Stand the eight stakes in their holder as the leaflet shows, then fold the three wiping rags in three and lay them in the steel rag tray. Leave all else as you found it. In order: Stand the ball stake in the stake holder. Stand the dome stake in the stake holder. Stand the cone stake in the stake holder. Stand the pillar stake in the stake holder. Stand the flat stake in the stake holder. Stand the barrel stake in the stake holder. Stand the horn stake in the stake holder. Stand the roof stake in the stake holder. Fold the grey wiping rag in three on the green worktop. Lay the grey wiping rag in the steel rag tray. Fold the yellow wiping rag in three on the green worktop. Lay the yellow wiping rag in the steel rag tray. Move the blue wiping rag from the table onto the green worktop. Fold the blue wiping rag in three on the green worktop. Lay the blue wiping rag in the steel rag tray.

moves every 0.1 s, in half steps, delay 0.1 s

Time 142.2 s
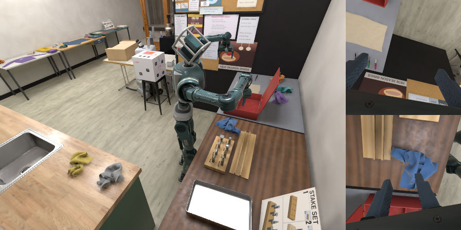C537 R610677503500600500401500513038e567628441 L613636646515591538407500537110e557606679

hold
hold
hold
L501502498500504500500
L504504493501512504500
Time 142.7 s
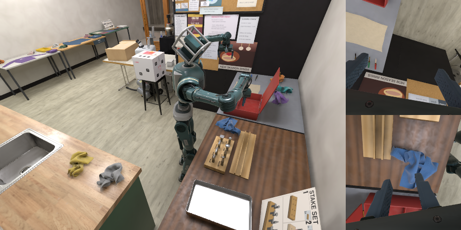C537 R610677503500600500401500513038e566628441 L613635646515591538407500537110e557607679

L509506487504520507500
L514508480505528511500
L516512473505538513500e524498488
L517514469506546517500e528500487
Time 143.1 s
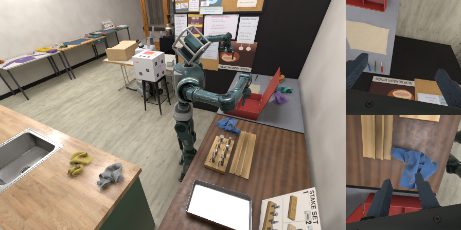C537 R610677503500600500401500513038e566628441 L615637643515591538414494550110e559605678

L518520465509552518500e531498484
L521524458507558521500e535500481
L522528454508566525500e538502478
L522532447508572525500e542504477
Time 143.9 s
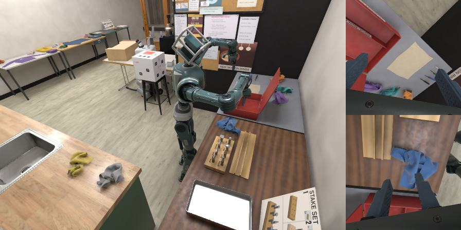C537 R610677503500600500401500513038e566628441 L624649622516593532499468595110e576607669

L506550431500584527500e545526473
L501550428498582525500e545530473
L497548429495580524500e542534471
L494546432495576522500e539538474
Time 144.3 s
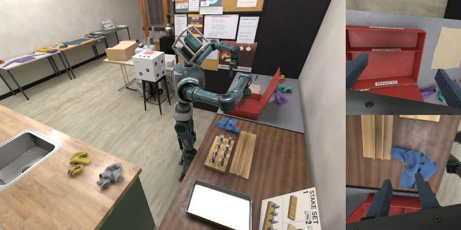C537 R610677503500600500401500513038e566628441 L626660606513597522562474574110e587613662

L489544437492572518500e533538475
L486540442492568516500e529536476
L485536446491560515500e526536479
L486530452489552513500e522534480
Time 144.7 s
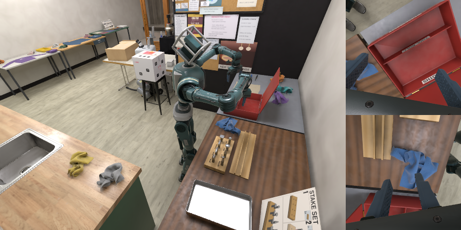C537 R610677503500600500401500513038e566628441 L624670592508599511595489530110e595621657

L486524458490544511500e517530486
L488520466492536508500
R500500500 L490516476493528506500
L494510483495518503500
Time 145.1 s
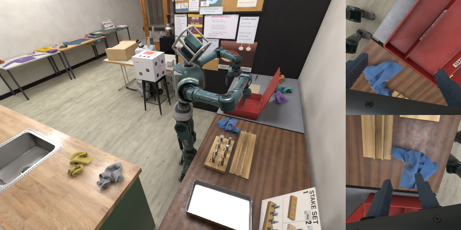C537 R610677503500600500401500513038e566628441 L621676582501600503600499496110e599627653

L496506491496510501500
hold
hold
hold
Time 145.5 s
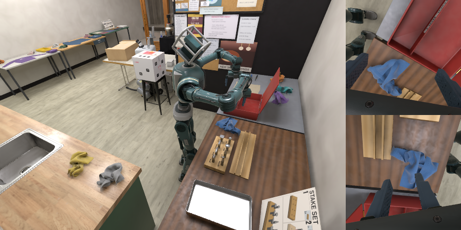C537 R610677503500600500401500513038e566628441 L620677580500600500599500486110e600629652

B498499496
B495496487
B491492476
B487488464
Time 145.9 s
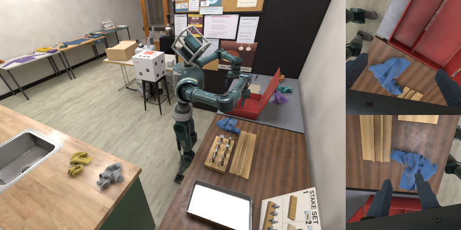C537 R606677499500600500401500517038e560628438 L619678575500600499598500483110e601629648

B483485454
B480483445
B477481438
B474479432
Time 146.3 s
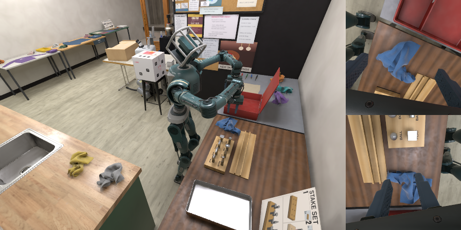C537 R585677478500600500406500533038e529628426 L610677551500600500594500467110e605629626

B473477427
B472477424
B471477424
B472477426
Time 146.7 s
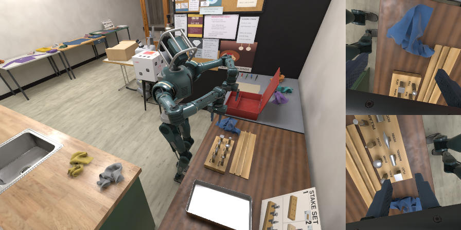C537 R550677456500600500416500554038e484628418 L592677521500600500584500446110e603629595

B473478429
B475480433
B478482439
B481484447
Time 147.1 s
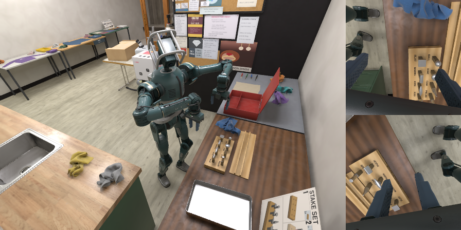C537 R515677443501600500429501570038e443628420 L569677499500600500571500430110e596629569

B484486457
B488489468
B492493478
B497497489
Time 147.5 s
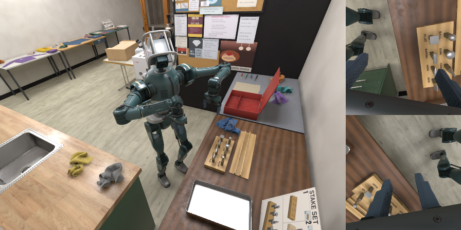C537 R497677440501600500436501577038e425628424 L556677490500600500564500423110e591629558

B501499494
B505497488
B509494475
B513490462
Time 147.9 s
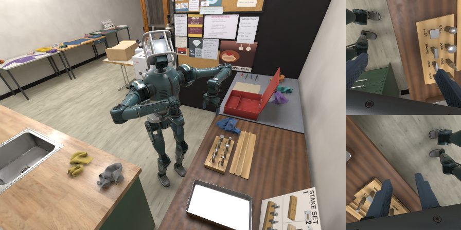C537 R492677437500600499440501580038e417628424 L554677483500600499560500420110e591629548

B517487452
L500500498 B520485443
B522483435
B524481430
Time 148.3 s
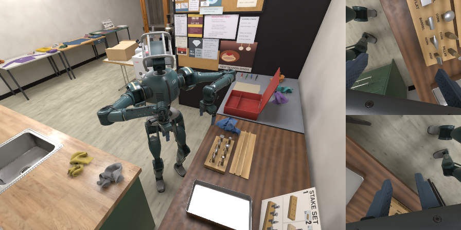C537 R476677425500600500452500588038e403628423 L544677462500600500547500412110e591629525

B525480427
B525480425
B525480425
B524481428
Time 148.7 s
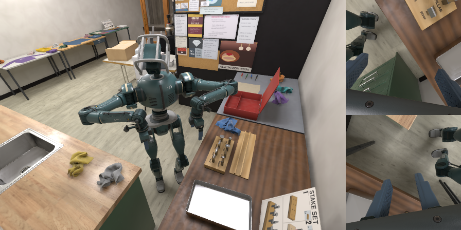C537 R443677410500600500476500597038e369628428 L518677428500600500523500403110e578629473

B522483433
B520484439
B518486448
B515489457
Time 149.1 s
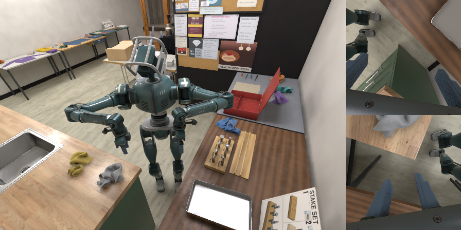C537 R417677404500600500495500600038e348628436 L494677408500600500505500400110e562629441

B511492468
L502500501500500500500 B507495479
B503498491
hold
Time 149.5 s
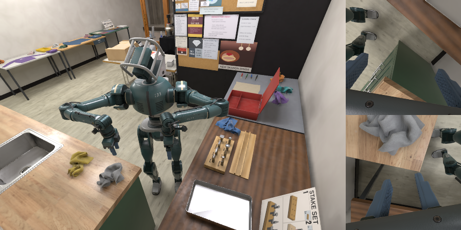C537 R407677404500600500502500600038e341628440 L485677402500600500497500400110e555628431

B501500499
B501499497
B502499495
B503499493
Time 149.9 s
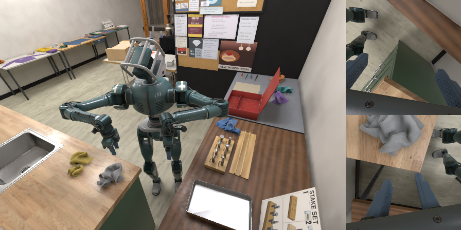C537 R407677404500600500503500600038e341628440 L484677401500600500497500400110e554628430

B503498492
B503497491
B504497489
B504497488
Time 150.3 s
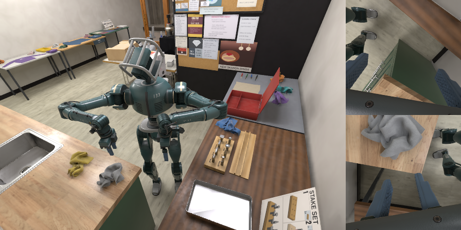C537 R402677404500600500506500600038e337628443 L480677399500600500494500400110e550629425

B504497487
B505497487
B506497486
B506496485
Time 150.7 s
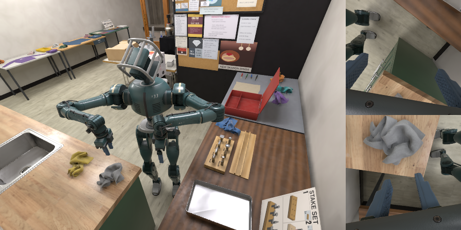C537 R398677404500600500509501600038e334628445 L475677396500600500490500400110e547629420

B505496484
B505496483
B506496483
B506496483
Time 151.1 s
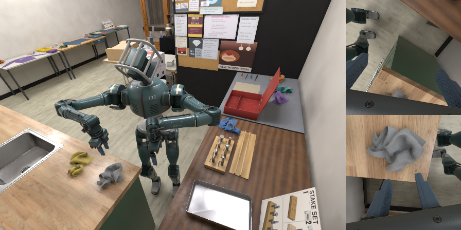C537 R390677404500600499515501599038e329628449 L466677393500600500485500401110e539629411

B506496483
B506495483
B506495483
B506496483
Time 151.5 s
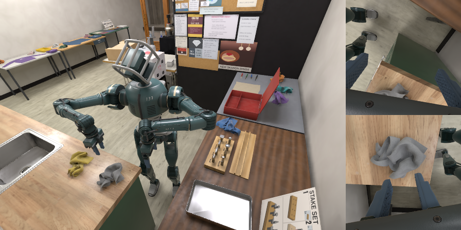C537 R383677405500600500520500598038e325628452 L459677390500600500480500402110e534629406

B506496483
B506496484
B505496485
B505497486
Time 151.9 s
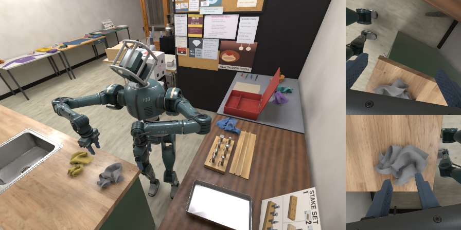C537 R376677406500600500525500597038e319628457 L451677386500600500474500403110e525628398

B505497486
B505497487
B504497489
B503497490
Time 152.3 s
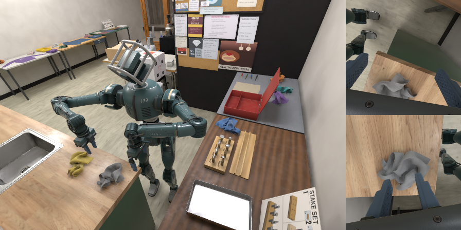C537 R370677407500600500529500596038e316628460 L444677385500600500471500404110e519629393

B503498491
B503498492
B502499493
B502499495
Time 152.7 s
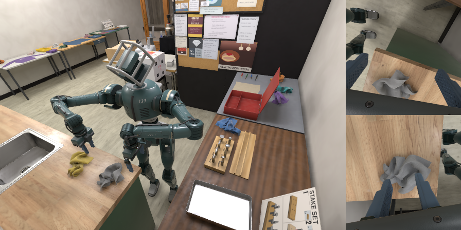C537 R367677408500600500531500595038e314628463 L440677384500600500468500405110e515629390

B501499497
hold
hold
hold
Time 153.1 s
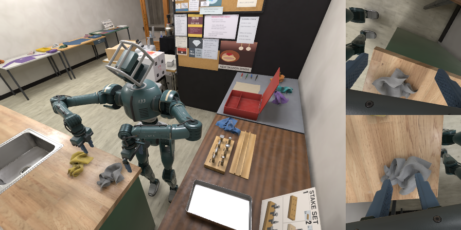C537 R366677409500600500532500595038e314628463 L440677384500600500468500405110e514629390

hold
hold
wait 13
R502506501500502500490 L494506501500504500460
R505512503500506500500 L488512501500508500460
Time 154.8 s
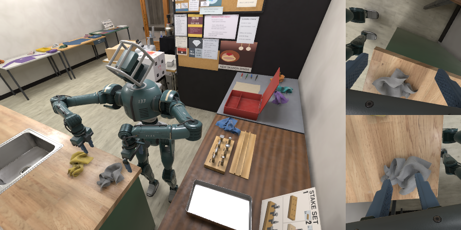C537 R366677408500600500532500595037e314628463 L439677384500600500467500405110e514629390

R510518506500508500500 L482518500500512500460
R512524507500510500500 L478524501500516500460
R515530511500514500500 L471532501500520500460
R517534510500518500500 L463536501500522500460
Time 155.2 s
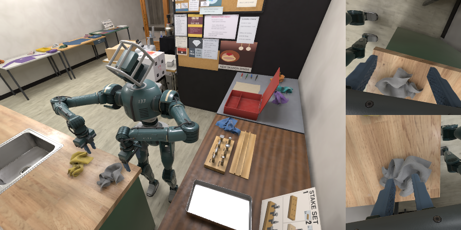C537 R368682410500600500539501592028e314630463 L435682384500600500458500409078e511630388

R519536512500518500500 L461540501500524500462
R519538512500518500500 L462540503500526500500
R520538514500518500500 L462540503500526502500
R521538511500518500500 L461540501499524502500
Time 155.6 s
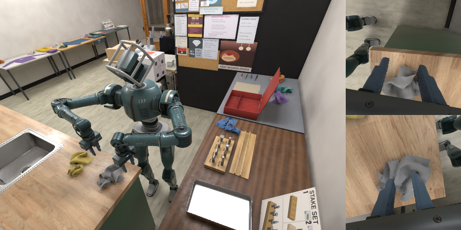C537 R373690413499600500551501586028e314633461 L426691384500600500441501419042e503635386

R521538511500518500500 L461540501498524500500
R519538512500518498500 L461540501500526500500e462510497
R517536512500518498500e504510493 L461538501500526500500e460512497
R519536512502518500500 L461538501500524500500
